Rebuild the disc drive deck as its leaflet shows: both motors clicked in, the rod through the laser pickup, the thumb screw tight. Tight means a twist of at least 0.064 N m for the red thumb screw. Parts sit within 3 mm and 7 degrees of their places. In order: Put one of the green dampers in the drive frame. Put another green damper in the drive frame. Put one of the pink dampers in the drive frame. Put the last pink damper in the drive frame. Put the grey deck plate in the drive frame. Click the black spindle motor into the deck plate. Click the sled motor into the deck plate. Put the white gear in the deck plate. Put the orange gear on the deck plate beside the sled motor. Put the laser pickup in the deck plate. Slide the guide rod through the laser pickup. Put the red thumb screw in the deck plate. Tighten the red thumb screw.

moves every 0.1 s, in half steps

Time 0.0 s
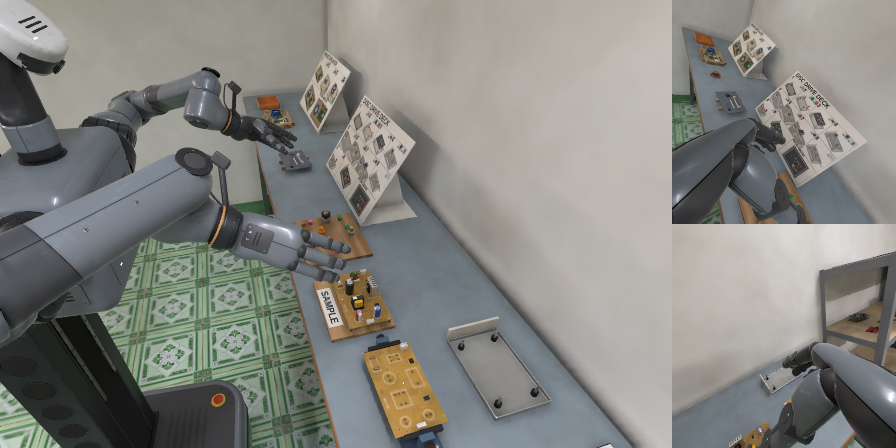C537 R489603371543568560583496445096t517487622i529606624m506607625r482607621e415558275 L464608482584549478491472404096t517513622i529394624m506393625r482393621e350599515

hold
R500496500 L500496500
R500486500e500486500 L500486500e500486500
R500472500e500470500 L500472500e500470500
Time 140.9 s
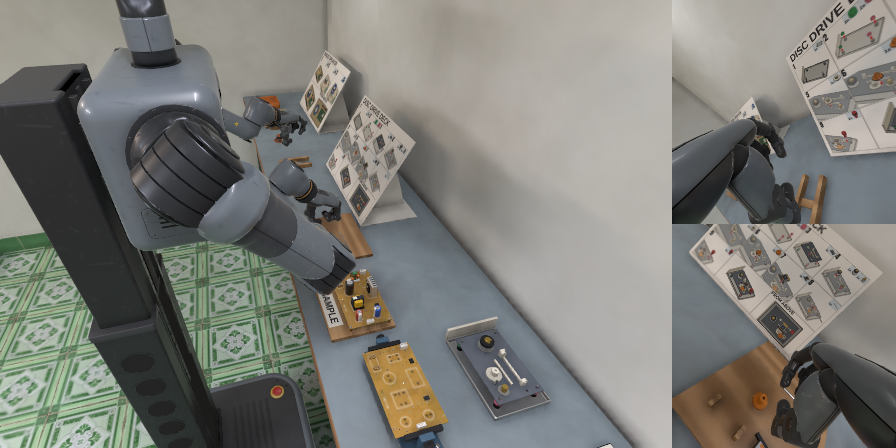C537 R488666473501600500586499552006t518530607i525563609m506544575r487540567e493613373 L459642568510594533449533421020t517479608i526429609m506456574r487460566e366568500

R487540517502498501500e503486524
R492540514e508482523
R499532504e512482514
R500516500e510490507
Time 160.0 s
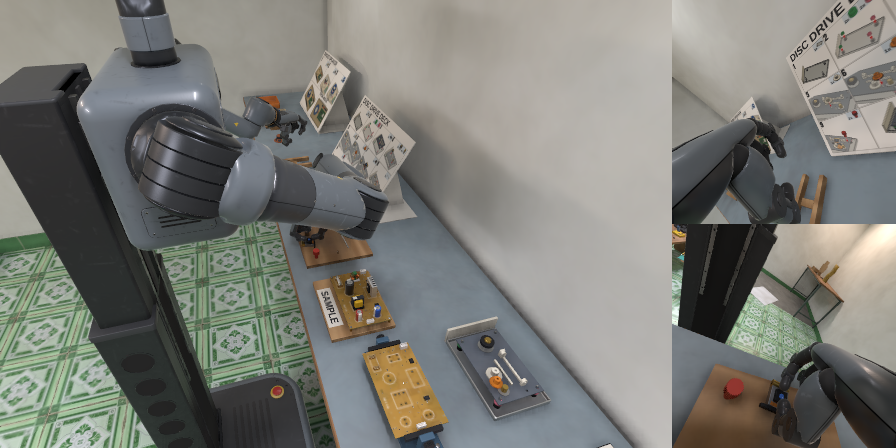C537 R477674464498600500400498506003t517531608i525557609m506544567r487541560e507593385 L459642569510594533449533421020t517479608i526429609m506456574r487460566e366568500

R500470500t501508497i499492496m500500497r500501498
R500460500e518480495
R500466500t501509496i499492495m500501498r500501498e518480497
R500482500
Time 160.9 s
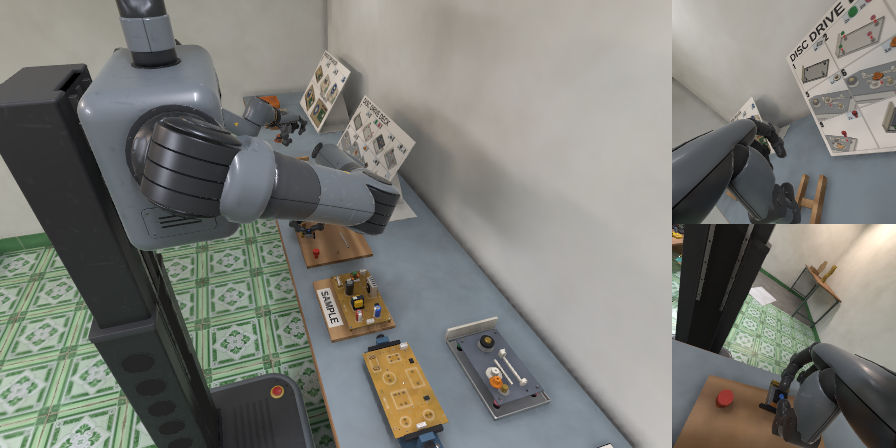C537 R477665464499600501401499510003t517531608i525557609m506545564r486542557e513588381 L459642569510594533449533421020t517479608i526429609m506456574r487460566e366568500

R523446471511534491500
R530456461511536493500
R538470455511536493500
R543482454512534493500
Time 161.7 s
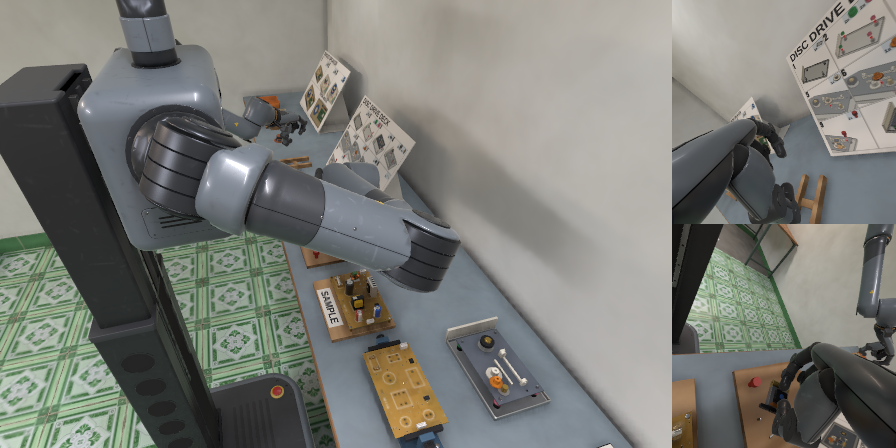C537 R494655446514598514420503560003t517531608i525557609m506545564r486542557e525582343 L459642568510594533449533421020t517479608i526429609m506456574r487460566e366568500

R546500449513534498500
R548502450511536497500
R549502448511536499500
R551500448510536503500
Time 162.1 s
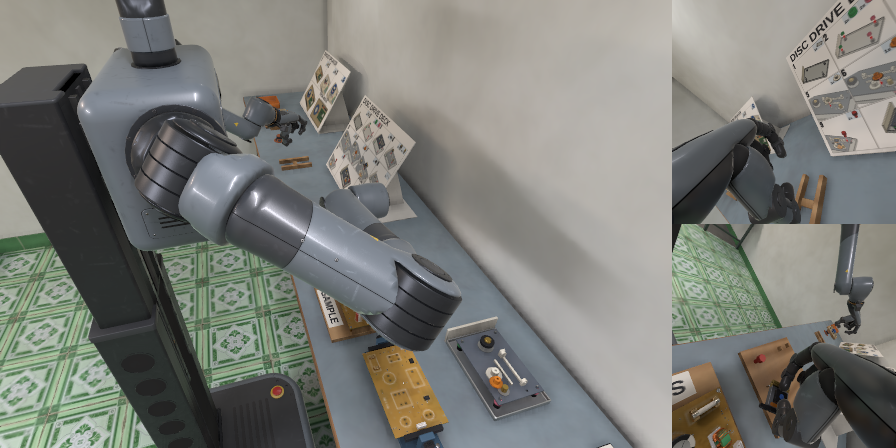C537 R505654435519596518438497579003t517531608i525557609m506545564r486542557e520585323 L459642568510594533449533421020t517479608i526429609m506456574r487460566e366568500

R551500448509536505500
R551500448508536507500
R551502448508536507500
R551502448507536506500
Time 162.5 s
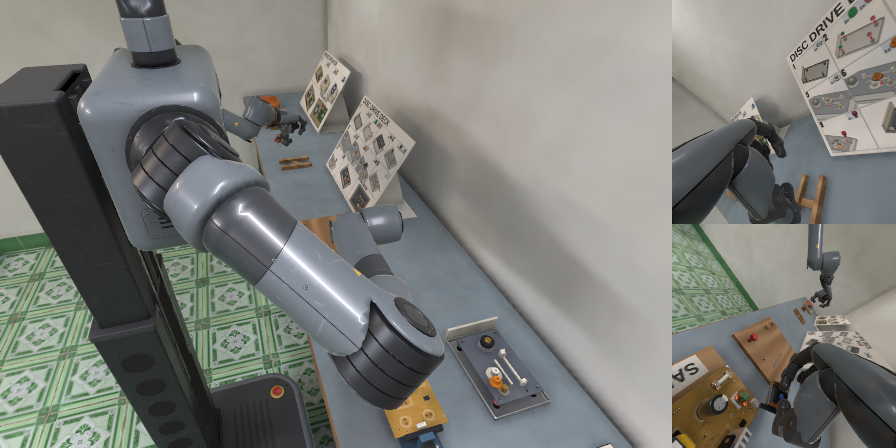C537 R516654424519596519462489592003t517531608i525557609m506545564r486542557e512585308 L459642568510594533449533421020t517479608i526429609m506456574r487460566e366568500

R551500448507536504500
R551500448507536504500
R551500448508536507500
R550500450508536507500
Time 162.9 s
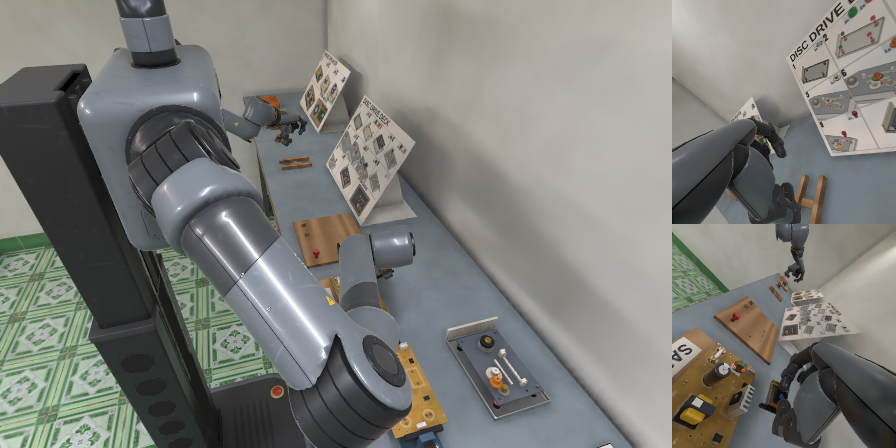C537 R527654413520596519489483598003t517531608i525557609m506545564r486542557e502585298 L459642568510594533449533421020t517479608i526429609m506456574r487460566e366568500

R550502450507536506500
R551502448507536504500
R551500448507536504500
R551500448507538506500
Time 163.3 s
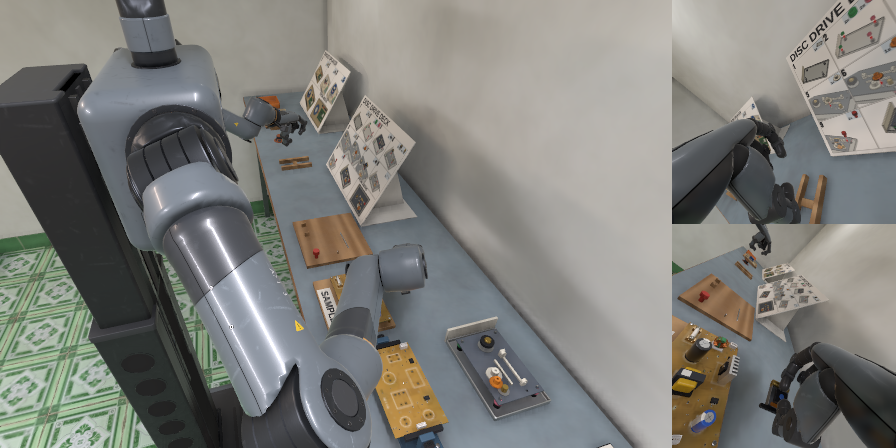C537 R538655402521596519516478596003t517531608i525557609m506545564r486542557e493587291 L459642568510594533449533421020t517479608i526429609m506456574r487460566e366568500

R551500448508538507500
R551500448509536505500
R551500448507536504500
R550500450507536506500
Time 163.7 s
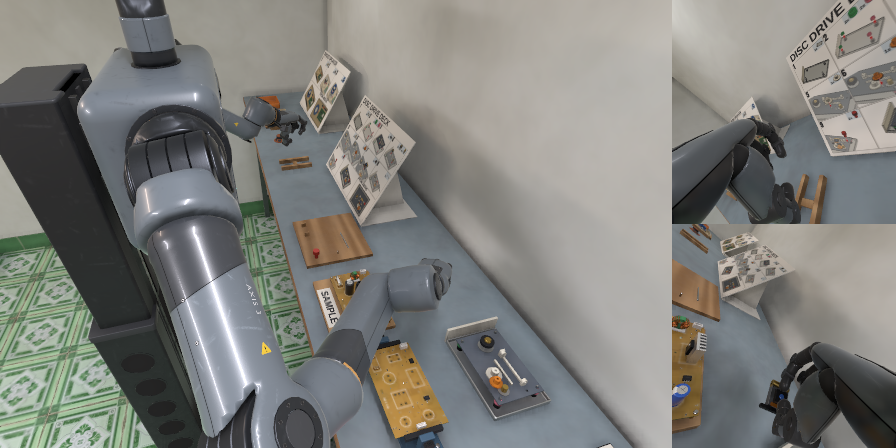C537 R549655391521596519543474587003t517531608i525557609m506545564r486542557e484591288 L459642568510594533449533421020t517479608i526429609m506456574r487460566e366568500

R550500450506536508500
R550500450504536507500
R552498451502536509500
R552498453500536513500
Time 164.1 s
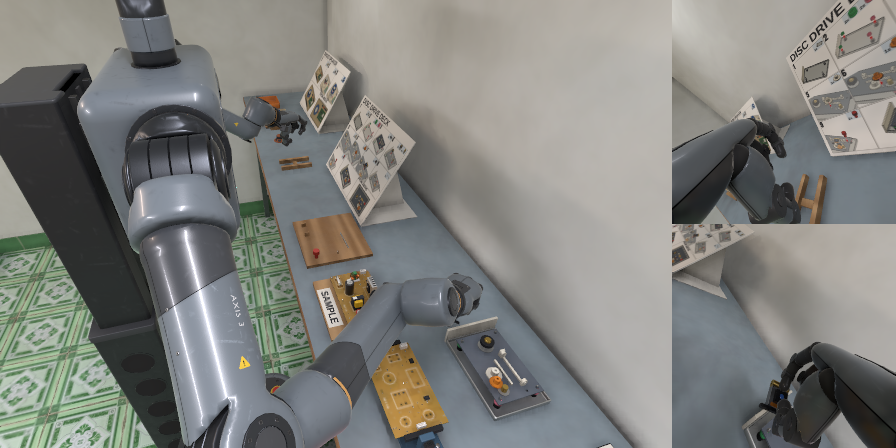C537 R560655380519597516566475571003t517531608i525557609m506545564r486542557e479595288 L459642568510594533449533421020t517479608i526429609m506456574r487460566e366568500

R550500452500536513500
R549498454498536512500
R549500454496536513500
R549500454495536511500
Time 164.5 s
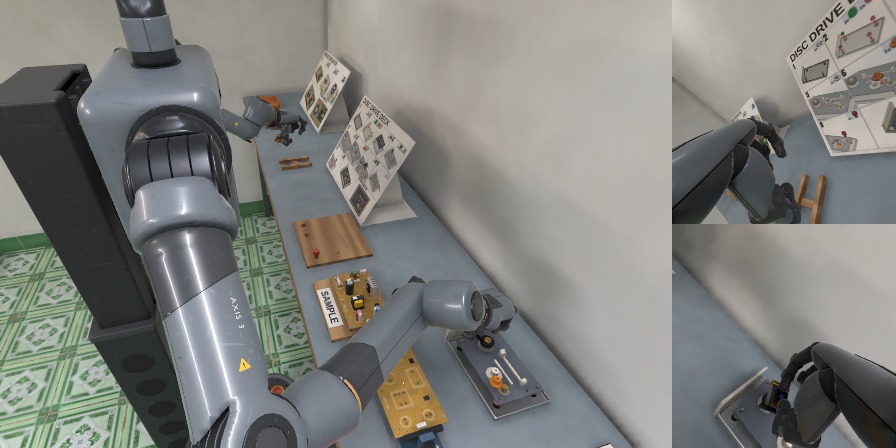C537 R570655369513599511585483551003t517531608i525557609m506545564r486542557e480597290 L459642568510594533449533421020t517479608i526429609m506456574r487460566e366568500

R549506454495534511500
R547514454495534511500
R543526461494536513500
R537538467493536510500
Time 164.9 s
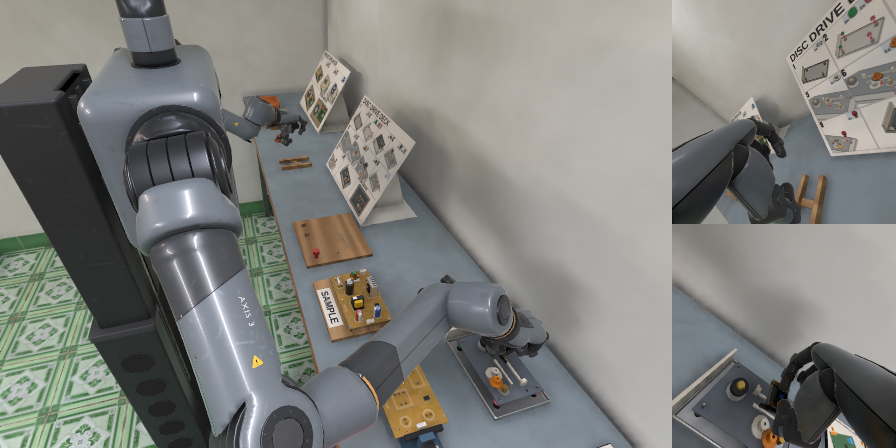C537 R580658359506600505596493527003t517531608i525557609m506545564r486542557e484601295 L459642568510594533449533421020t517479608i526429609m506456574r487460566e366568500

R526546476493532508500
R515546486493526508500
R506528495494516505500
R502508499
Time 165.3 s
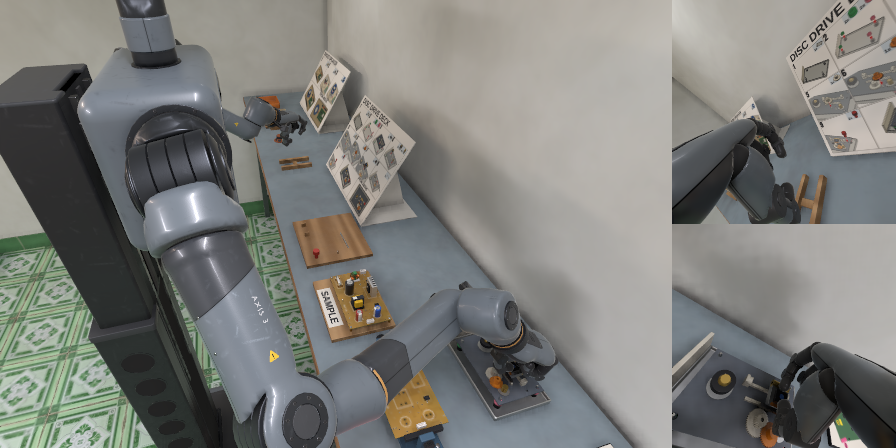C537 R584667356500600500600500509003t517531608i525557609m506545564r486542557e486606302 L459642568510594533449533421020t517479608i526429609m506456574r487460566e366568500

R500500500
hold
R500500500
R500504500501494498500
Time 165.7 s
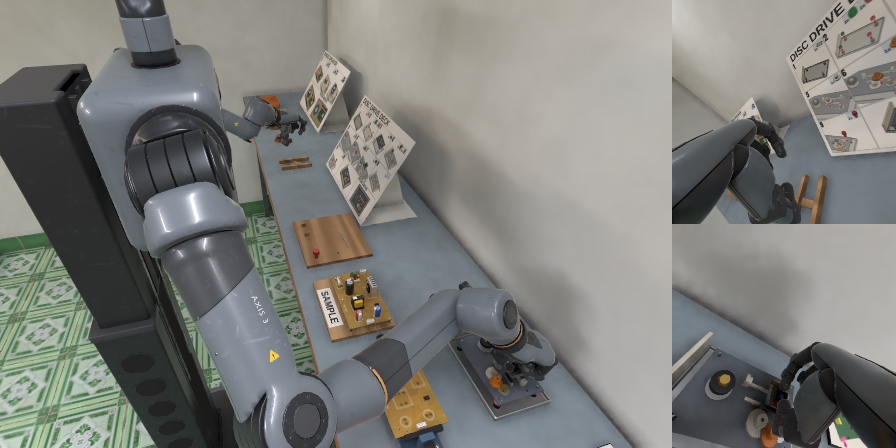C537 R584667356500600499600500508003t517531608i525557609m506545564r486542557e486606302 L459642568510594533449533421020t517479608i526429609m506456574r487460566e366568500

R500510500501490498500
R498510499500492500500
R498506499
R498504499
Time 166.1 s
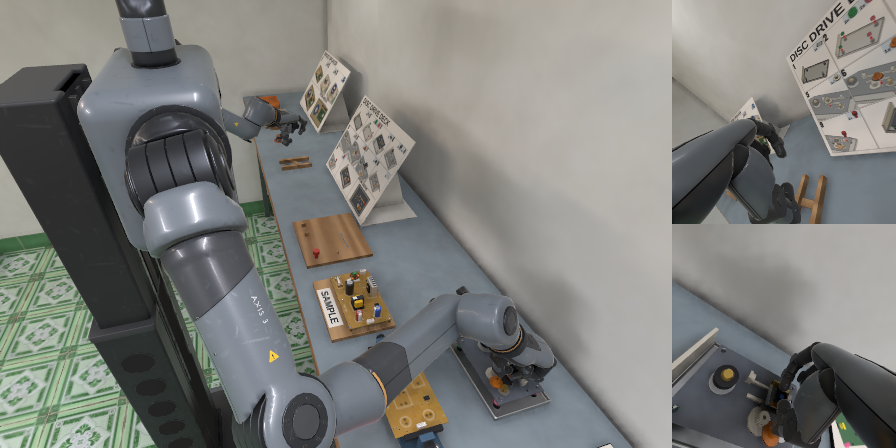C537 R584668356501600500599499514003t517531608i525557609m506545564r486542557e486606301 L459642568510594533449533421020t517479608i526429609m506456574r487460566e366568500

R498506499
hold
R500504500
R500504500
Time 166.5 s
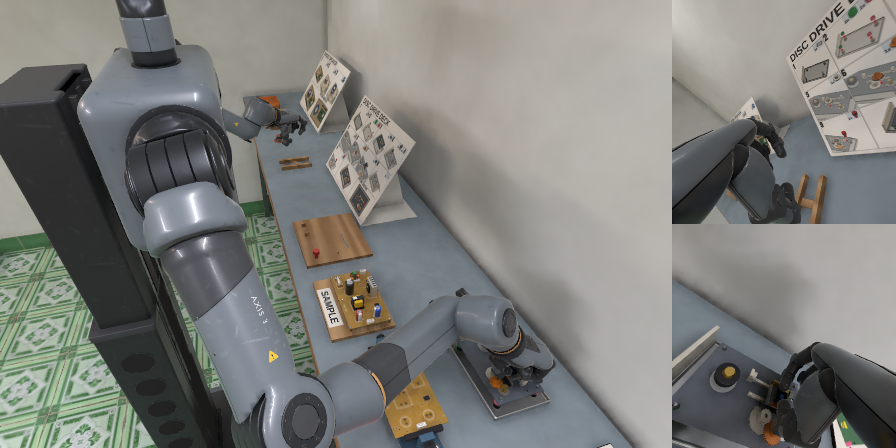C537 R583669356501600500599499514003t517531608i525557609m506545564r486542557e486606302 L459642568510594533449533421020t517479608i526429609m506456574r487460566e366568500

hold
Re503494497
hold
R500500500
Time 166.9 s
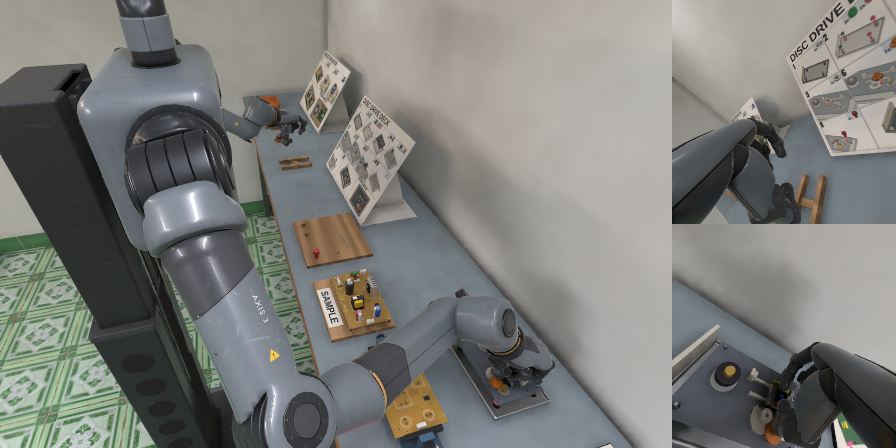C537 R583670356501600500599499514003t517531608i525557609m506545564r486542557e486606301 L459642568510594533449533421020t517479608i526429609m506456574r487460566e366568500

hold
Rt502507497i500494497m500500499
Rt501502499i500498499
Rt500499500i500501500m500500501
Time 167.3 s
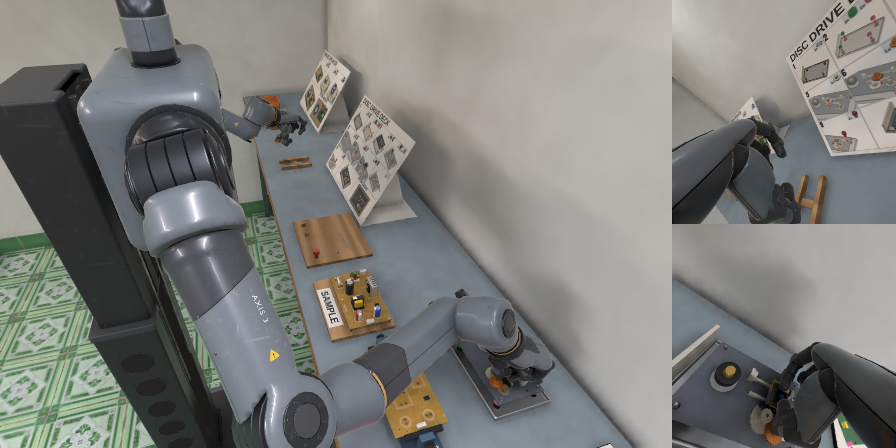C537 R583670356501600500599499514003t517531608i525557609m506545564r486542557e486606301 L459642568510594533449533421020t517479608i526429609m506456574r487460566e366568500

Rt500498500m500500501
Rt500497500i500503500
Rt500497500i501506500m500499503r500499503
Rt500499500m500499505r500499505
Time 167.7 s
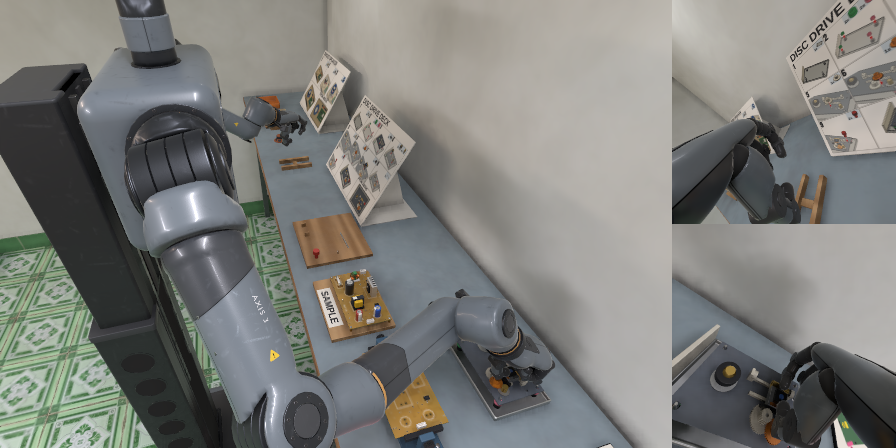C537 R583670356501600500599499514007t517529608i525560609m506545565r487542558e486606301 L459642568510594533449533421020t517479608i526429609m506456574r487460566e366568500

Rt500501500m500500506r500498506
Ri500501500m500500506r500499505
R500492500m500500505r500499504
R500486500r500500503
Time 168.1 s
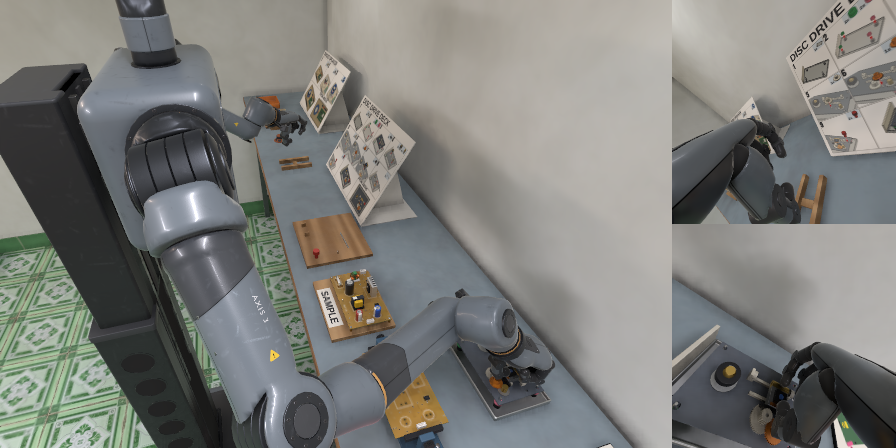C537 R583669356501600500599499514008t517529608i525563609m506544573r487540565e486606301 L459642568510594533449533421020t517479608i526429609m506456574r487460566e366568500

R500480500
R498478499m500500501
R500484500e516470480
Re529448471
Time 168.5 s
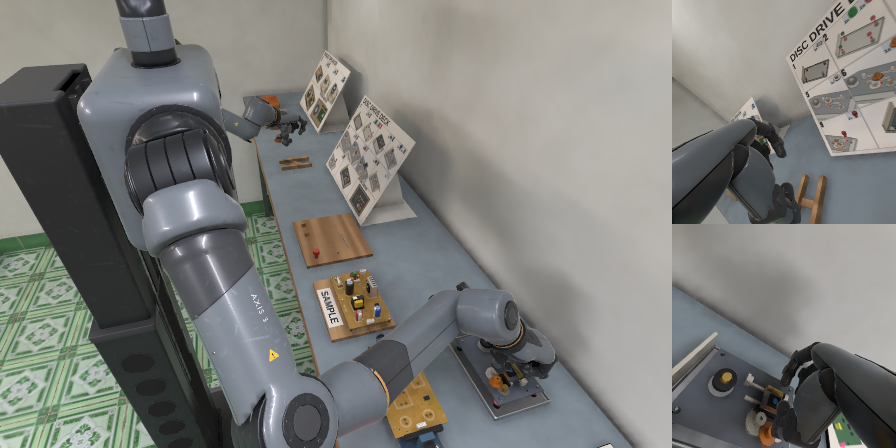C537 R583665356501600500599499514008t517529608i525563609m506544575r487540566e487602299 L459642568510594533449533421020t517479608i526429609m506456574r487460566e366568500

Re535440473
Re533440479
R498500499e532444484
Re533444489
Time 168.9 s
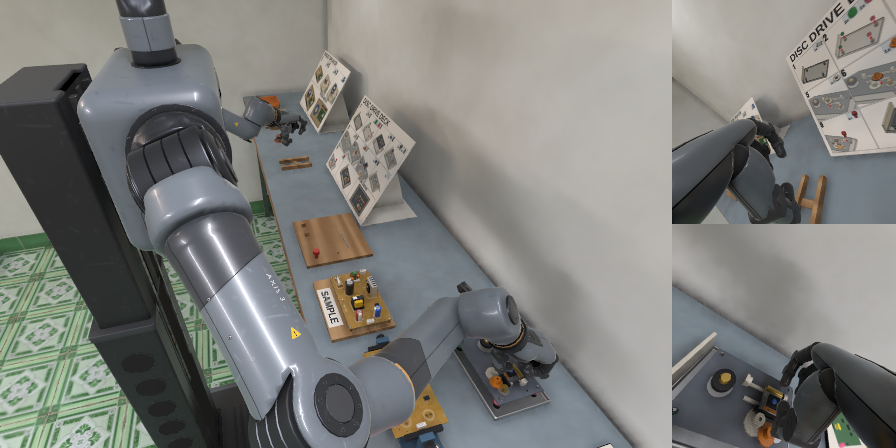C537 R583665356501600499599499514008t517529608i525563609m506544575r487540566e495590294 L459642568510594533448533421020t517479608i526429609m506456574r487460566e366568500

Re531446493
Re530448497
Re529452500
R496490505502500499500t501503500i500497500e520458497
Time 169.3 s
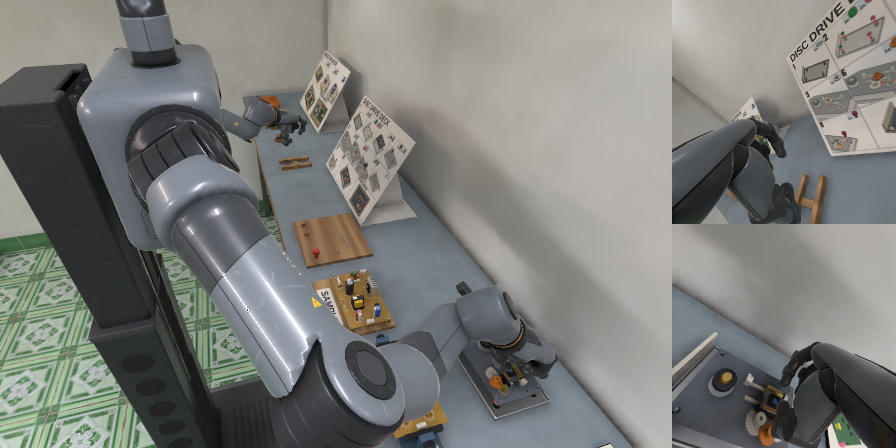C537 R583665356501600499599499514008t517529608i525563609m506544575r487540566e501579293 L459642568510594533449533421020t517479608i526429609m506456574r487460566e366568500

R484464518507500492500t501502499i500497499e500468487
R466448536510502486500t501500500i500499500e483482480
R447458559513502483500t500499500i500499500e475508484
R435478577516502482500t500502499i500497499m500500499r500500499e478532496
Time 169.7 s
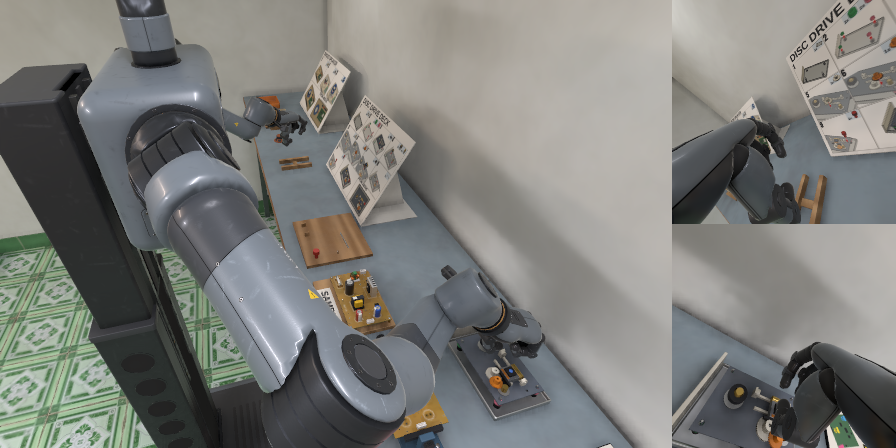C537 R577657363510599506599489512005t518531608i525561609m506544575r487540566e499575290 L459642568510594533449533421020t517479608i526429609m506456574r487460566e366568500

R432492586516502482500t500502500i500499500m500499500r500500501
R432500588513502483500t500502499i500498499r500499500
R432502588512502487500t499500501i500501501m500500501r500500501
R432502588509502492500e495560532
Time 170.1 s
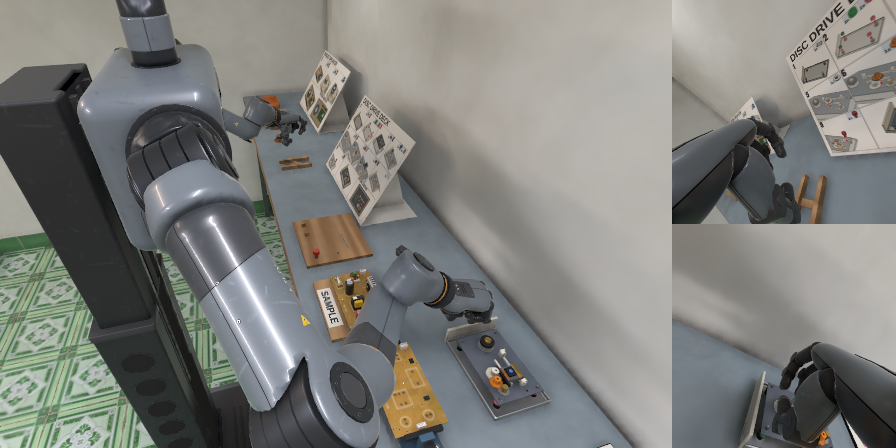C537 R563656382522596516597476509002t518533607i525559608m506543575r487540566e495587293 L459642568510594533449533421020t517479608i526429609m506456574r487460566e366568500

R432500588505502497500e504556541
R431502590e506558550
R433502591502502501500e506560558
R434500587e504558564
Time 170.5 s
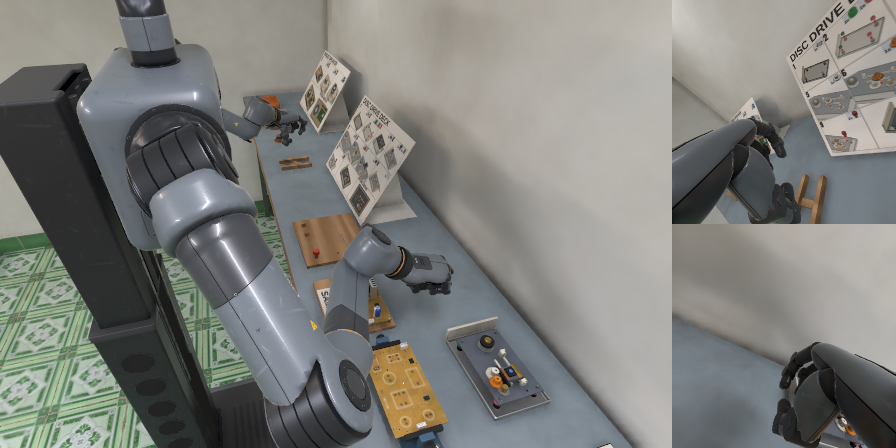C537 R548656402524595518597475507003t517532608i525560609m506544575r487540567e496600304 L459642568510594533449533421020t517479608i526429609m506456574r487460566e366568500

R432502586501502502500e500556569
R432502586e499552575
R434500589502502501500e497548580
R434500589e492544583
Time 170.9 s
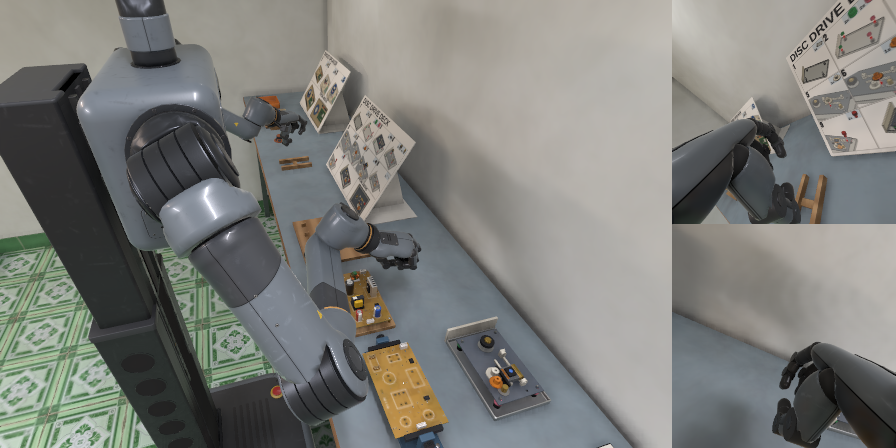C537 R534656420523595519597475505003t517532608i525560609m506544575r487540567e496611320 L459642568510594533449533421020t517479608i526429609m506456574r487460566e366568500

R432500588e489540586
R432502588501502504500e485534592
R434500587497502511500e483528599
R436502587491502516500e481520605
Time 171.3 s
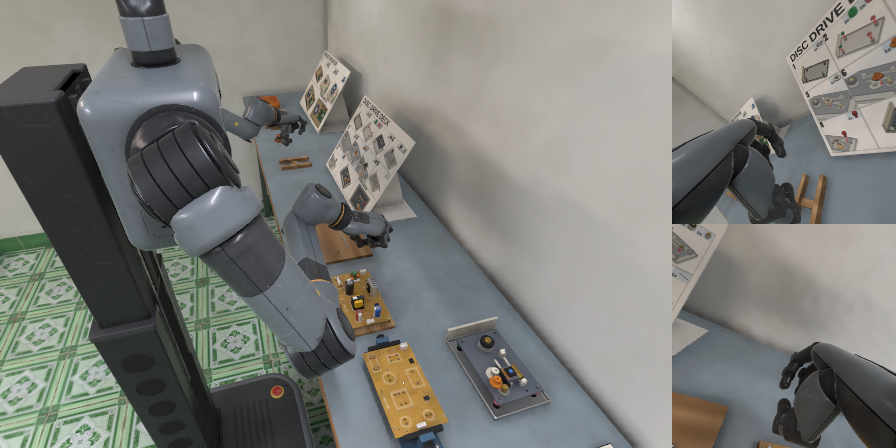C537 R519656440520596518598479504003t517532608i525560609m506544575r487540567e493619340 L459642568510594533449533421020t517479608i526429609m506456574r487460566e366568500

R438508590489502517500e486506609
R442520583488502519500e484500602
R453540567490502520500e475500582
R467554549490502518500e474500559
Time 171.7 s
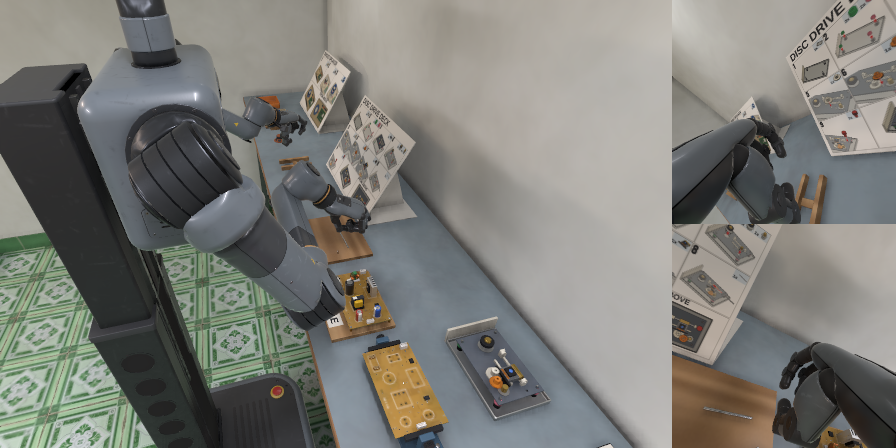C537 R507661457507599509600493503003t517532608i525560609m506544575r487540567e488620361 L459642569510594533449533421020t517479608i526429609m506456574r487460566e366568500

R481556528492500514500
R492544512495500511500
R497524503
hold
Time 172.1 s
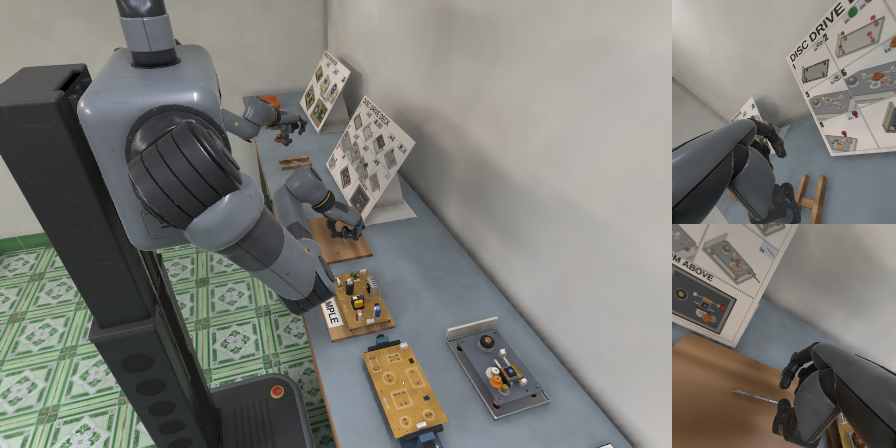C537 R504670461499600504600501503003t517532608i525560609m506544575r487540567e485620367 L459642568510594533449533421020t517479608i526429609m506456574r487460566e366568500

hold
hold
R500520513e509490513
R501538525500498500500e517482528
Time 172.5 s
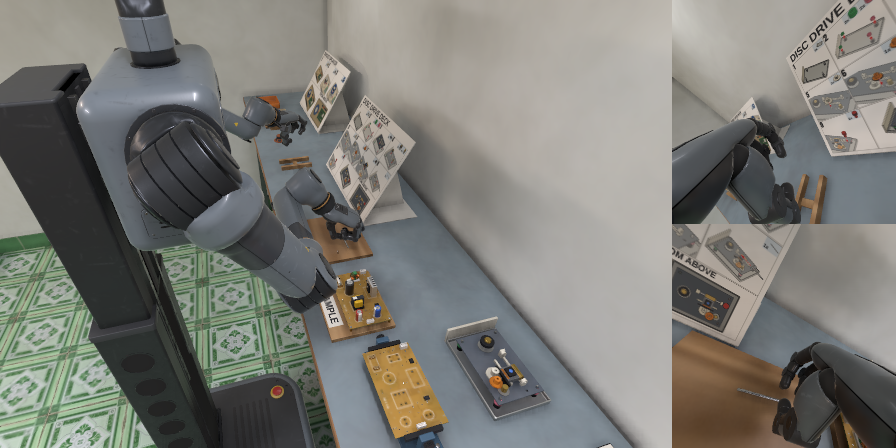C537 R503673462499600505600501503003t517532608i525560609m506544575r487540567e486619368 L459642568510594533449533421020t517479608i526429609m506456574r487460566e366568500

R503540520e520482525
R502530507e519486512
R502516501e513492504
R501504498e504496499
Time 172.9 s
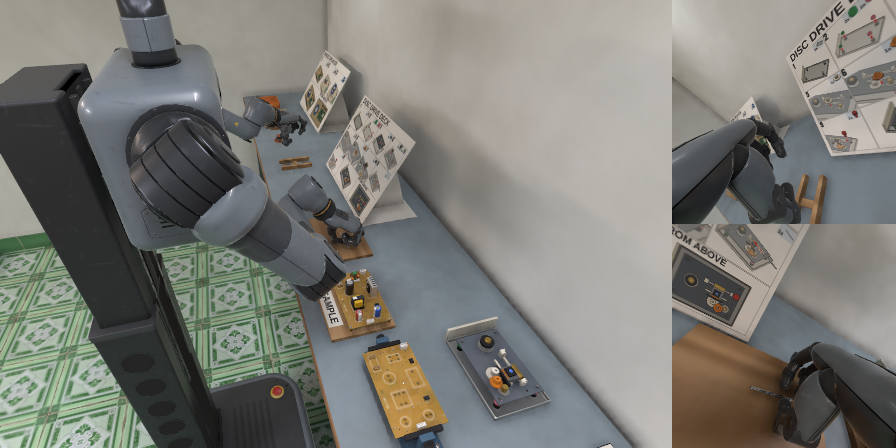C537 R504678464499600505600500504003t517532608i525560609m506544575r487540567e489616372 L459642569510594533449533421020t517479608i526429609m506456574r487460566e366568500

hold
Rt501500500
hold
Rt500505500i499495500
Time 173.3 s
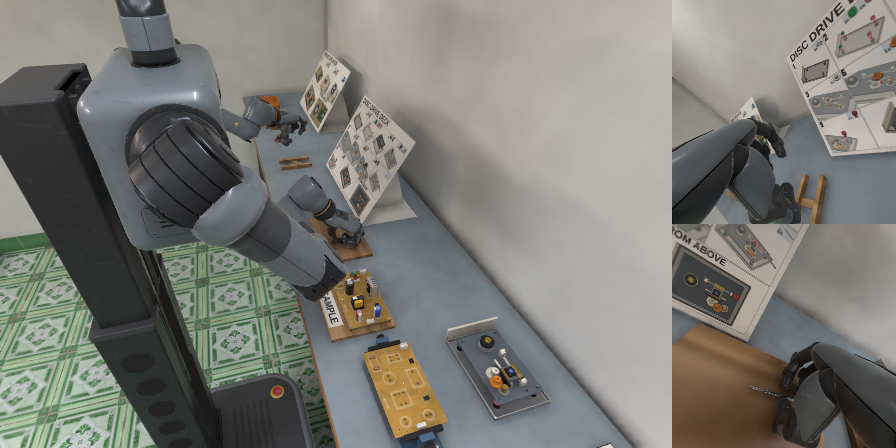C537 R504678464499600505600501504003t517532608i525560609m506544575r487540567e489616371 L459642568510594533449533421020t517479608i526429609m506456574r487460566e366568500

Rt500505500
Ri500495500
Rt500503500i499495500
Rt500503500i500495500
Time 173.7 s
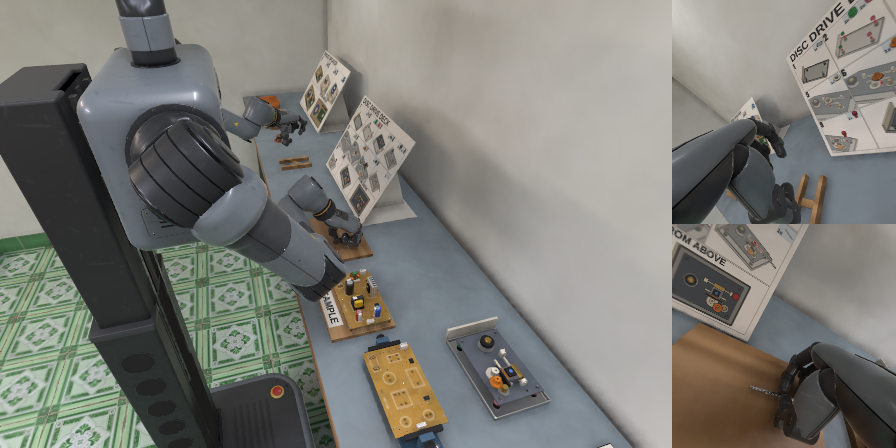C537 R504678464499600505600501504000t517538608i524553609m506544575r487540567e489616371 L459642568510594533449533421020t517479608i526429609m506456574r487460566e366568500

Rt500503500
Rt500501500i500499500
Rt501501499i500497498m500500499r500500499
Rt501503497i500495496m500500497r500500497
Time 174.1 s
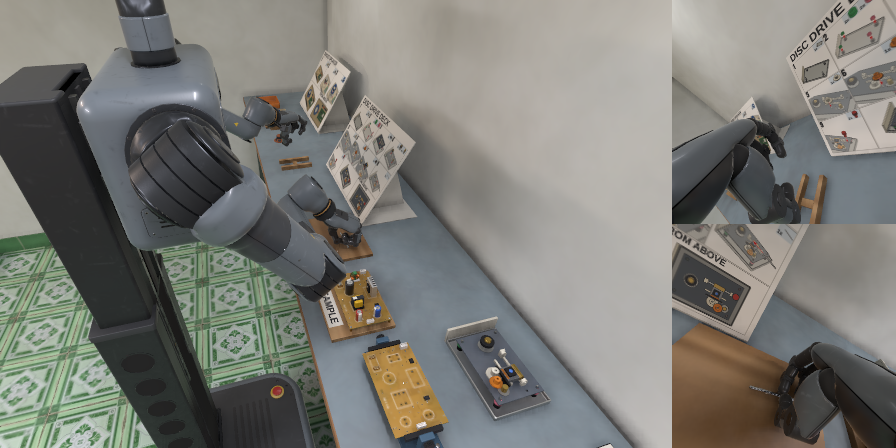C537 R504678464499600505600501504000t517538608i524552610m506544575r487540566e489616371 L459642568510594533449533421020t517479608i526429609m506456574r487460566e366568500

Rt501505497i500494496
Rm500500497r500500497
Rm500500497r500500497
Rt501503499i500496498m500500497r500500497
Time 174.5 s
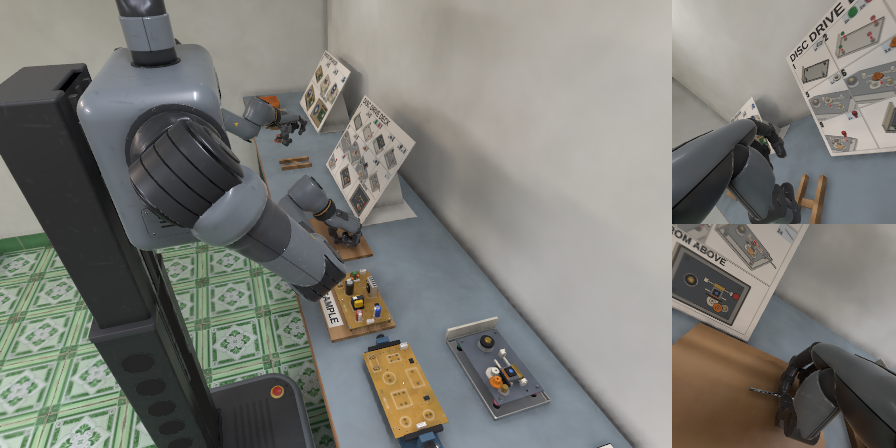C537 R504678464499600505600501504000t517538607i524551609m506544571r487540562e489616371 L459642568510594533449533421020t517479608i526429609m506456574r487460566e366568500

Rm500500497r500500497
R500494500
R500482500m500500497r500501498e520488502
R500468500e529482500
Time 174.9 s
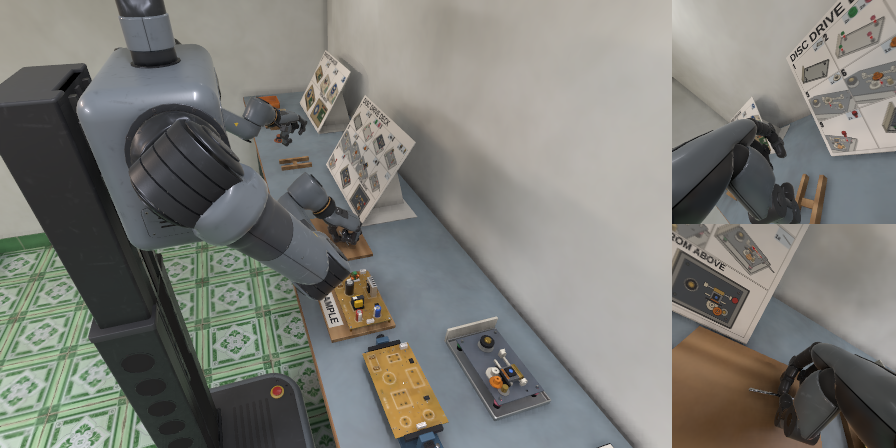C537 R504676464499600505600500504000t517538607i524551609m506544567r487541559e491615372 L459642569510594533449533421020t517479608i526429609m506456574r487460566e366568500

R501460498e521488498
R501468498e511494499
R500484500
hold
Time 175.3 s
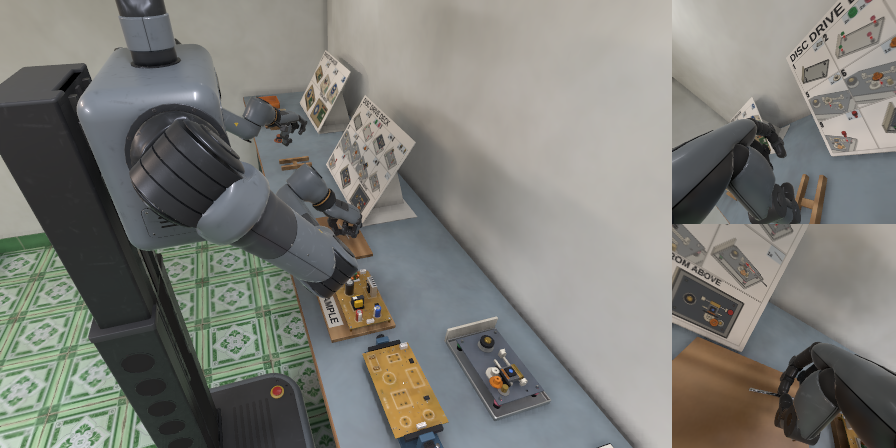C537 R504670464499600505600501504000t517538607i524551609m506544566r487541559e494613371 L459642568510594533449533421020t517479608i526429609m506456574r487460566e366568500

hold
hold
R505466489504500495500
R514436475507502490500
